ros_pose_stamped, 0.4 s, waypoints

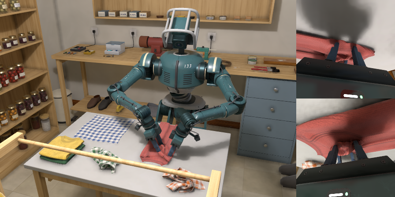R 522 3 824, 1 42 -91, -100 0 -2, 46. L 535 70 819, 1 -37 -93, 100 0 1, 39. Base. Camera 1702 356 1661, -86 -30 -41, -32 95 -2
right_pose: {position: {x: 0.5216, y: 0.0026, z: 0.8242}, orientation: {x: -0.692, y: 0.689, z: 0.145, w: 0.156}}
right_gripper: {position: 0.0464}
left_pose: {position: {x: 0.5353, y: 0.0702, z: 0.8187}, orientation: {x: 0.694, y: 0.695, z: -0.132, w: 0.138}}
left_gripper: {position: 0.0389}
base: {forward: 0.0000, left: 0.0000, turn_left: 0.000}

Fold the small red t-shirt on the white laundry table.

right_pose: {position: {x: 0.5219, y: 0.0026, z: 0.8240}, orientation: {x: -0.693, y: 0.690, z: 0.144, w: 0.153}}
right_gripper: {position: 0.0318}
left_pose: {position: {x: 0.5351, y: 0.0703, z: 0.8174}, orientation: {x: 0.694, y: 0.694, z: -0.131, w: 0.137}}
left_gripper: {position: 0.0390}
